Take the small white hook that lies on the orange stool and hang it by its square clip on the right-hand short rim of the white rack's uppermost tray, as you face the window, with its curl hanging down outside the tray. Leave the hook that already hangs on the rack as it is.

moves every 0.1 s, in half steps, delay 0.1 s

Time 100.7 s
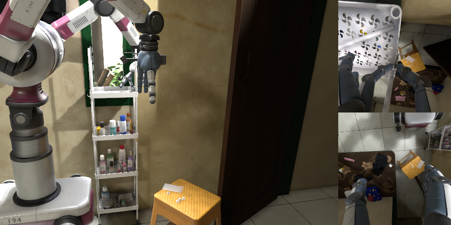C518 R484553472500600500478500598126t500425645i523574647m500574647r477574647e431458426 L457582627495599485597508521006t500513645i523410638m500489647r477410639e422472589

L500514500
L500512500
L502508501
L502506501
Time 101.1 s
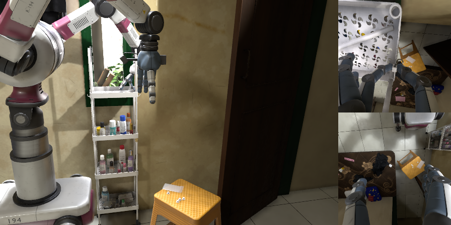C518 R484553472500600500478500598126t500425645i523574647m500574647r477574647e431458426 L457584627495599485597509521006t500513645i523410638m500489647r477410639e422474590

L500506500
hold
Lm500507498r500500499
Lt500496498i500501501m500508497
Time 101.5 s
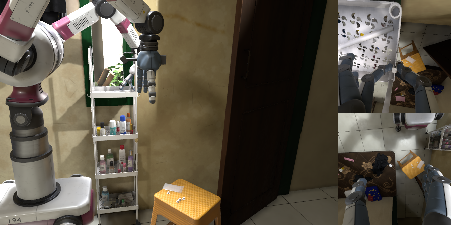C518 R484553472500600500478500598126t500425645i523574647m500574647r477574647e431458426 L457585627495599485597508521006t500513645i523410638m500489647r477410639e423474590

Li500502502r500502501
Lt500495498i500503502m500509496r500504503
Lt500498499i500501501m500505498r500502501
Lt500500501i500499499m500500501r500499499
